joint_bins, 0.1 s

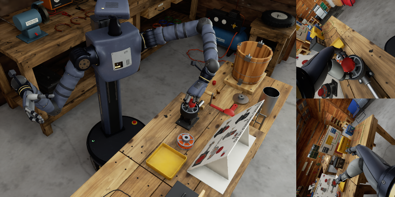R joints 1 36 75 124 86 -87 82, 359 -497 1169, 73 68 3, 67 -70 -25, 96, tips 15 -12 123, 21 106 124, 4 106 125, -13 107 122, -28 104 102. L joints 122 49 -128 94 -38 52 122, 533 197 1005, 0 0 -100, -19 98 0, 59, tips 16 -10 125, 24 -84 126, 6 -84 125, -10 -41 60, -22 -40 55. Torso joints 652. Base. Camera 1268 -580 1971, -61 41 -67, 54 84 3

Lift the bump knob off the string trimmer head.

128 128 128 128 128 128 128 255 128 128 128 128 128 128 128 128 128 128 128 128 128 128 128 116 119 140 109 134 159 90 157 127 128 128 128 128 128 128 128 128 128 128 130 128 128 128 128 128 128 128
